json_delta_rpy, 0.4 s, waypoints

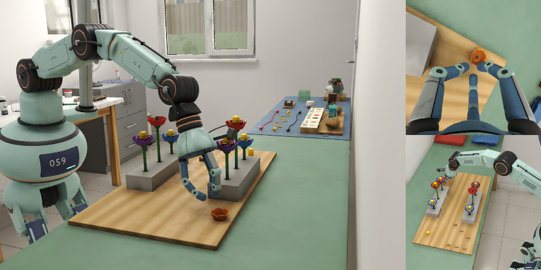R 766 2 64, 43 -7 -90, 29 -93 22, 18, tips 0 -17 146, 14 8 147, -15 9 147. Base. Camera 1316 -598 406, -67 70 -25, 73 68 -3

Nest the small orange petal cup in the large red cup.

{"arm": {"position": {"x": 13.8, "y": -2.2, "z": -36.9}, "rotation": {"roll": 0.0, "pitch": -0.1, "yaw": 0.0}, "thumb": {"thumb_x": 0.0, "thumb_y": -0.1, "thumb_z": 0.0}, "index": {"index_x": 0.1, "index_y": 0.0, "index_z": 0.0}, "middle": {"middle_x": 0.0, "middle_y": -0.5, "middle_z": 0.0}}, "base": {"forward": 0.1, "left": 0.0, "turn_left": 0.0}}
